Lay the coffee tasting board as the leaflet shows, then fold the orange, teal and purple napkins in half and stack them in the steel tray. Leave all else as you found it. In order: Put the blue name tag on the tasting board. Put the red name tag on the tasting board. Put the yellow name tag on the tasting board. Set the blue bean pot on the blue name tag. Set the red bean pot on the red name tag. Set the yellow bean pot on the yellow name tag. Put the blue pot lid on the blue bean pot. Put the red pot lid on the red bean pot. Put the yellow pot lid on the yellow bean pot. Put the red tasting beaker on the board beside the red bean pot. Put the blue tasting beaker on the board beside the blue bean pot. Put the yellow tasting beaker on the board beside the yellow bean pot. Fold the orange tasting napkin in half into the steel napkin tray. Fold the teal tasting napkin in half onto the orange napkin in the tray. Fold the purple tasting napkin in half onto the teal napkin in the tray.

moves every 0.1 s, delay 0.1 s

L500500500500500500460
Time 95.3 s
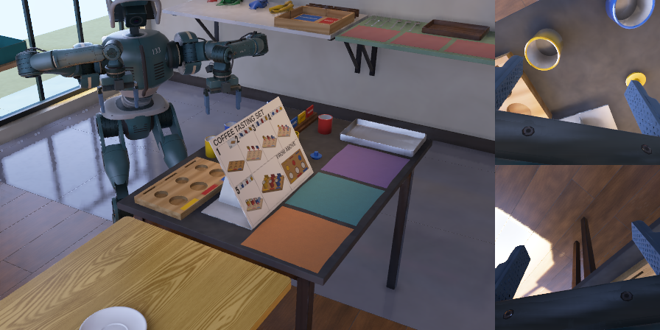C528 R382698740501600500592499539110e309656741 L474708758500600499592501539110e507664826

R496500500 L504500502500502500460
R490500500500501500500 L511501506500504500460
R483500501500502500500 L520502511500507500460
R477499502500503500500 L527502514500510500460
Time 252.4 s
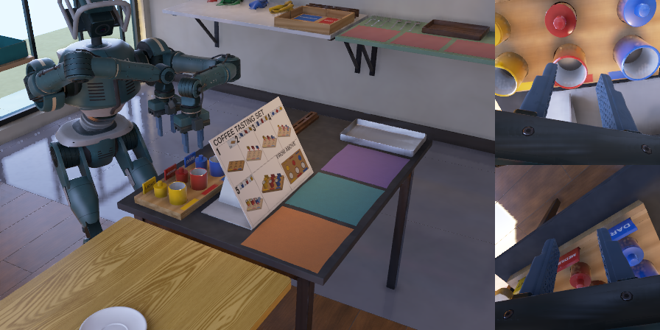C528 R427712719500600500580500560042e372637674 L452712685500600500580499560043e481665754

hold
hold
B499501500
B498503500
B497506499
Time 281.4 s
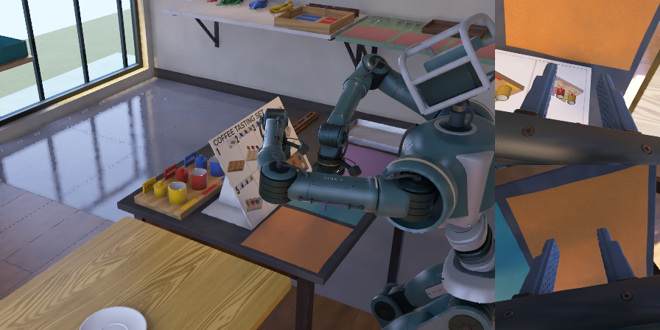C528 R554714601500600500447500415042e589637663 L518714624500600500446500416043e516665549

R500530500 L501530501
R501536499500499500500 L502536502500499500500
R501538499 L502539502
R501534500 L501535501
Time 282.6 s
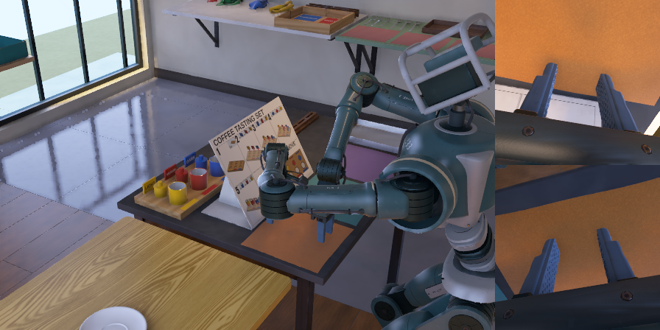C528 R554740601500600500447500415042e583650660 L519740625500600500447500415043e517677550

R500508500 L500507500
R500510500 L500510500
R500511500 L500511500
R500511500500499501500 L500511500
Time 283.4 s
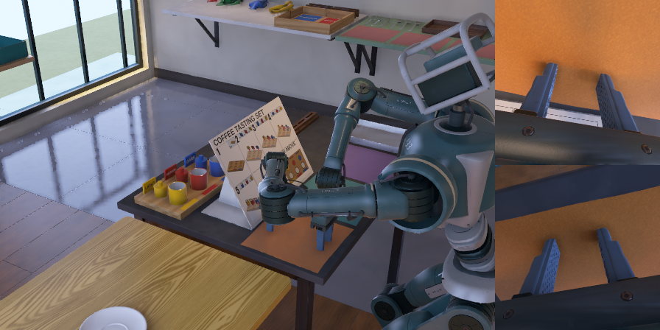C528 R554747601500600500448500415042e582654659 L519747625500600501448500415043e517681550

R500504500 L500504500
hold
L499503500499500499497
hold
hold
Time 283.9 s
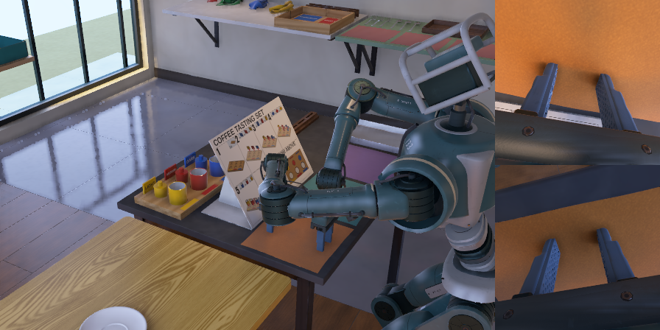C528 R554747601499600500448499415042e581654659 L519748626500600501448501415041e517682550

L499503499500500501500
hold
hold
R500504500501500499497 L499503499499500500497
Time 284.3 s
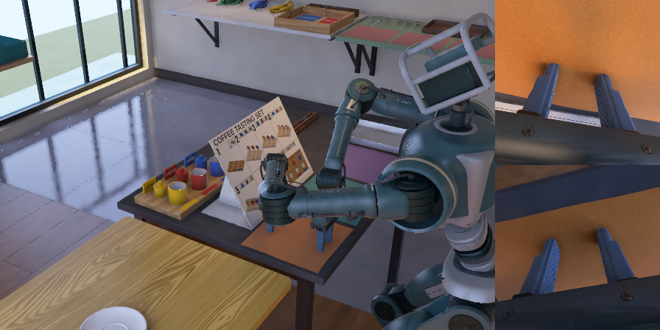C528 R554747601499600500448499415042e581654659 L519748626500600501447501415040e517682550

hold
L499503499499500500497
R500504501501500500497
L499503498500500500497
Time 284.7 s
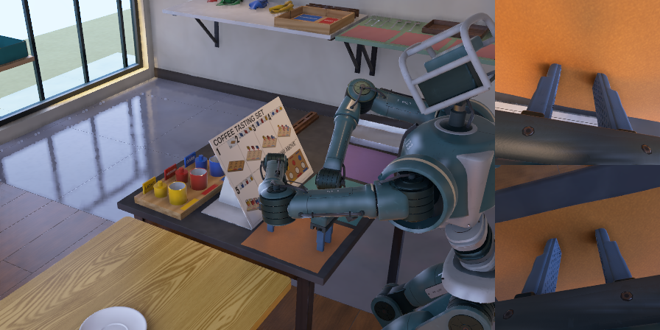C528 R554747601500600500448499415039e581654658 L519748626500600501447501415036e517682551

R501504502501500499497
L499503499499500500497
R501504502501500499497
L500503499499500500497
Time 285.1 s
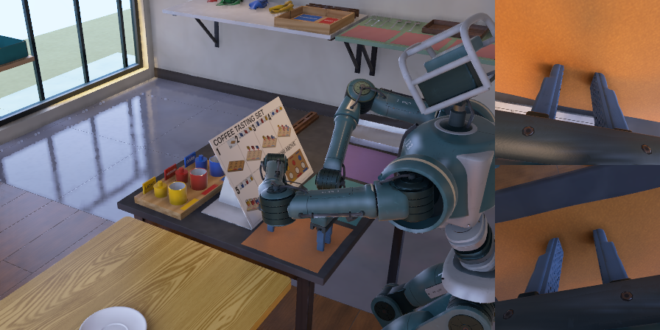C528 R554747600499600499448499415034e581654658 L519748625500600501447501415030e517682550

R501504502501500500497
L500503499500500500497
R501504502501500499497
L499503499499499500497
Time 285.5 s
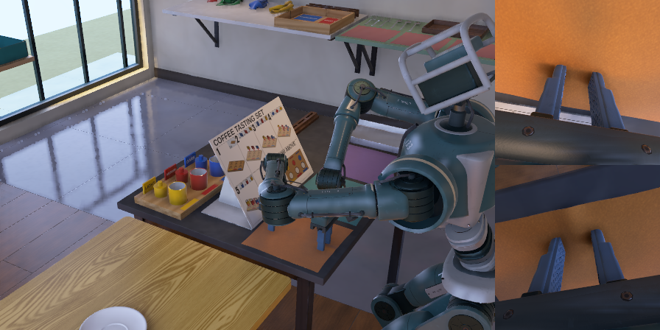C528 R554747600499600499448499415030e581654658 L519748626500600501447501415026e517682550

R501504502501500499497
L500503499500500500497
R501504502501500500497
L499503499499500500497
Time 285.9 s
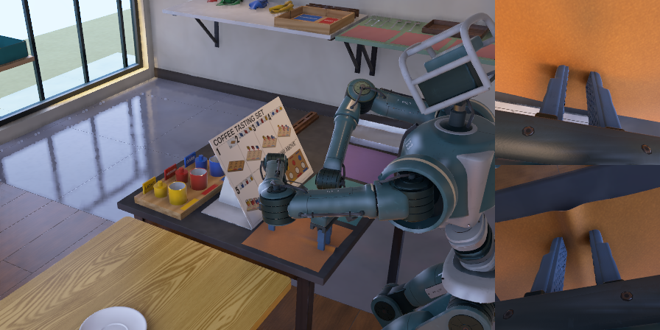C528 R554747600500600500448499415026e581654658 L519748626500600501448501415021e517682550

R500504502500500499497
L500503499499500500497
R500504501501500499497 L500503499500500500500
R501504501501500500500 L500503499500500500497
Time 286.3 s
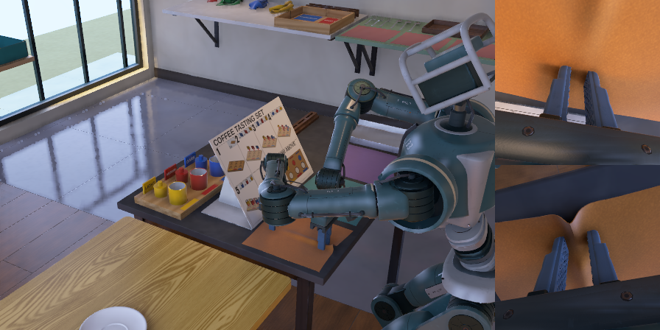C528 R554747601500600499448499415022e581655659 L519748626500600501448501415016e517682551

R501504501501500500497
L500503499499500500497
R500504501500500499497
L499503499499500500497
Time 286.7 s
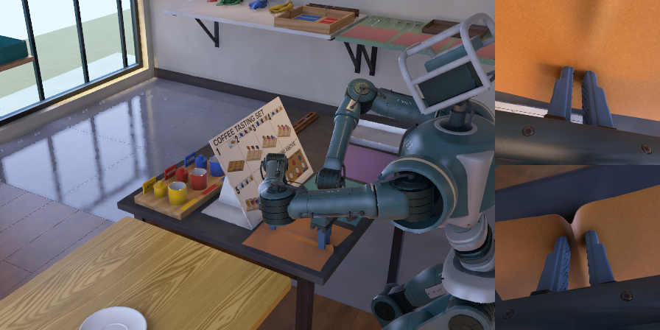C528 R554747601499600500448500415019e581654658 L519748626500600501448501415011e517682550

R501504501500500500497
L499503499500500500497
R500504500500500499497
hold
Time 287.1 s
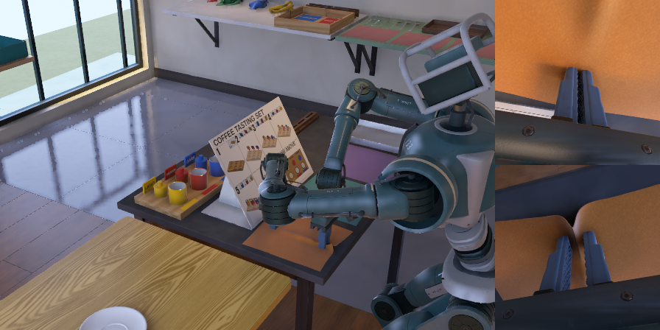C528 R554747601499600500447499415015e581654659 L519748626500600501447501415000e517682550

R500504500500500500497
hold
R500504500500500500497
hold
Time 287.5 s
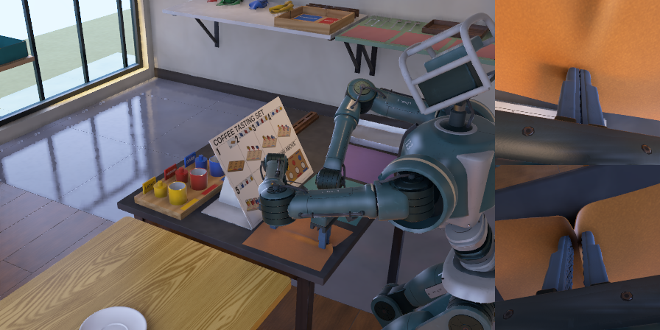C528 R554747601499600500447500415012e581654658 L519748626500600501447501415000e517682550

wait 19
L500500499
L500497499
L500494499
R501504500500500499497 L499494500
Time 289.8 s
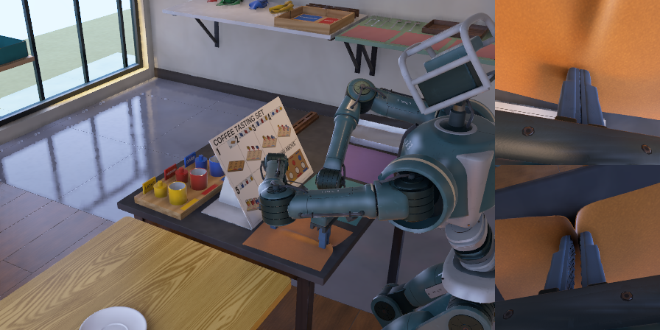C528 R554747601499600500447500415009e581654658 L519748625500600501447501415000e517682550

L499497500
hold
L500500500
hold
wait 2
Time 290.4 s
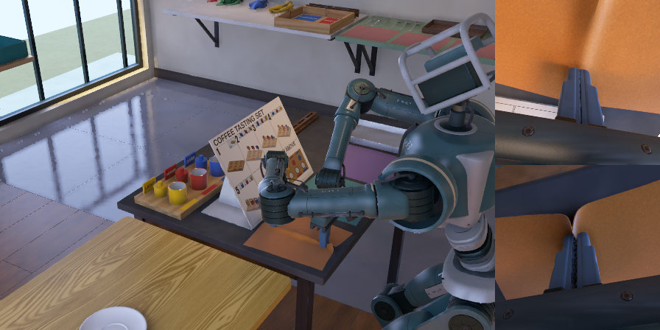C528 R554747601500600500447500415003e581654658 L519746625500600501448500415000e517681550

L500500500500500500540
L500500500500500500540
L499500500500500500540
L499500500500500500533
hold
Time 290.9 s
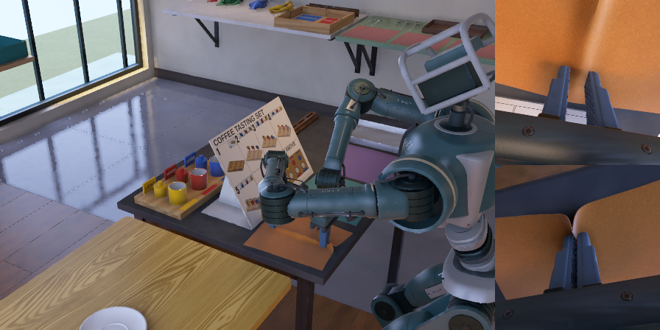C528 R554747601500600500447500415003e581654658 L519746625500600501448500415022e517681550

L500501500
hold
hold
hold
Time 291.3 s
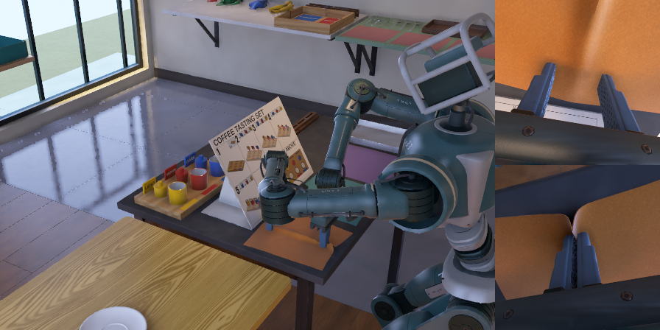C528 R554747601500600500447500415003e581654658 L519746625500600501448500415046e517681550

hold
L500502500
L500504500
L500505500
L501505500499500499500
L501505500
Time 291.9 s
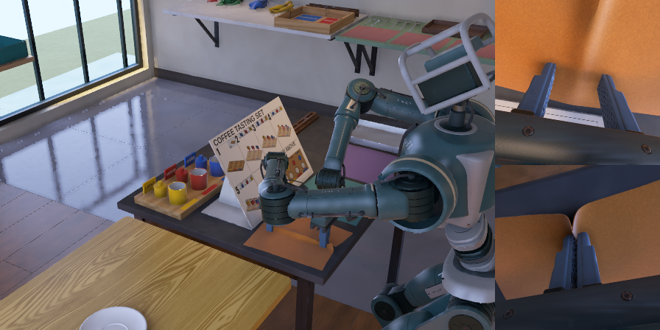C528 R554747601500600500447500415003e581654658 L519747625500600501448500415046e517682550

L500505500
L500504499
L500505499
hold
